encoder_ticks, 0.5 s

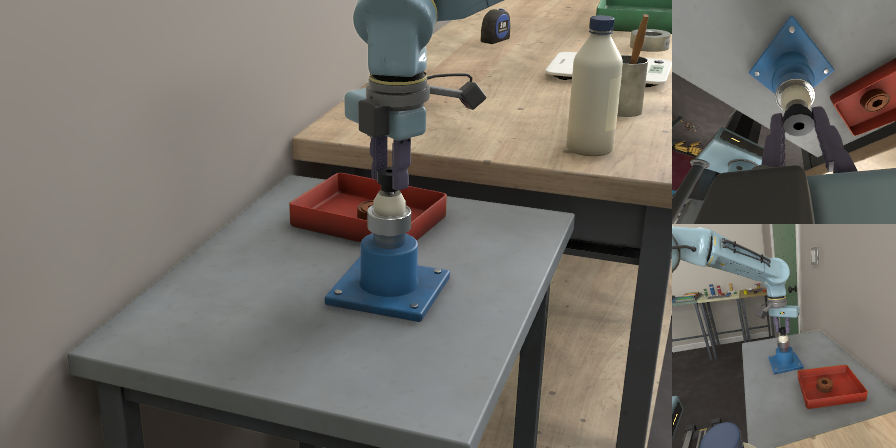R joints -11 36 16 77 -34 82 -51, 597 208 153, -1 0 -100, 83 -56 0, 28. Torso joints 458. Camera 262 1191 555, 35 -84 -41, -92 -38 -1
1918,2452,2234,2927,1666,2979,1472,28,458

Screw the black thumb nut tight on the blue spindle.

1816,2466,2067,2885,1761,2985,2117,23,458
